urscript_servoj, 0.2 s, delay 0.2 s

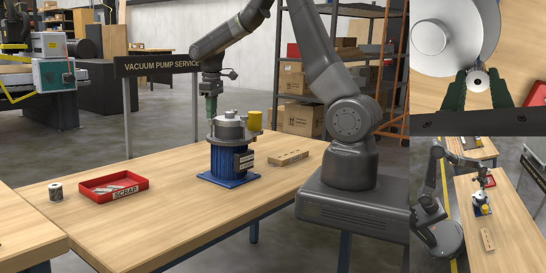R joints 7 38 80 0 63 168, 569 -128 252, 0 0 -100, -9 100 0, 27. Torso joints 474. Base. Camera -97 1036 514, 50 -83 -25, -86 -51 0
servoj([0.1221, 0.6580, 1.3877, -0.0014, 1.0984, 2.9256])
rq_move(193)
set_torso([0.474])
set_base([0.000, 0.000, 0.0000])

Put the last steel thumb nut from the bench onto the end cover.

servoj([0.1207, 0.6609, 1.3855, -0.0021, 1.0984, 2.8067])
rq_move(158)
set_base([0.000, 0.000, -0.0002])
